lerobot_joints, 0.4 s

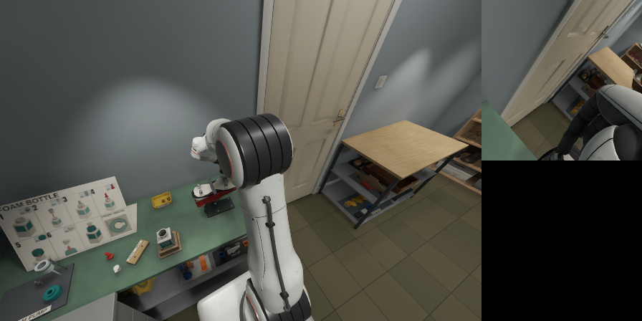R joints 0 16 112 -68 64 92, 597 -143 201, 1 -6 -100, 21 -98 6, 1, tips 24 50 155, 26 80 157, 9 64 89, -15 61 80, -31 60 72. Torso joints 559. Base. Camera 17 117 835, 67 -36 -65, -47 -88 0
{"j1.pos": 0.4, "j2.pos": 16.5, "j3.pos": 111.7, "j4.pos": -68.1, "j5.pos": 63.9, "j6.pos": 91.6, "grip.pos": 1, "thumb_x.pos": 23.9, "thumb_y.pos": 49.8, "thumb_z.pos": 154.9, "index_x.pos": 25.8, "index_y.pos": 79.7, "index_z.pos": 157.2, "middle_x.pos": 9.5, "middle_y.pos": 63.9, "middle_z.pos": 89.3, "ring_x.pos": -14.7, "ring_y.pos": 60.5, "ring_z.pos": 79.5, "little_x.pos": -31.5, "little_y.pos": 59.6, "little_z.pos": 72.1, "t1.pos": 558.6, "forward.pos": 0.0, "left.pos": 0.0, "turn_left.pos": 0.0}

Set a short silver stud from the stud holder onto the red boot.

{"j1.pos": 0.5, "j2.pos": 16.4, "j3.pos": 111.5, "j4.pos": -68.1, "j5.pos": 64.1, "j6.pos": 91.3, "grip.pos": 3, "thumb_x.pos": 23.8, "thumb_y.pos": 47.4, "thumb_z.pos": 155.2, "index_x.pos": 25.8, "index_y.pos": 81.4, "index_z.pos": 157.4, "middle_x.pos": 9.5, "middle_y.pos": 64.5, "middle_z.pos": 88.6, "ring_x.pos": -14.6, "ring_y.pos": 60.6, "ring_z.pos": 79.5, "little_x.pos": -30.6, "little_y.pos": 59.1, "little_z.pos": 72.4, "t1.pos": 558.7, "forward.pos": 0.0, "left.pos": 0.0, "turn_left.pos": 0.0}
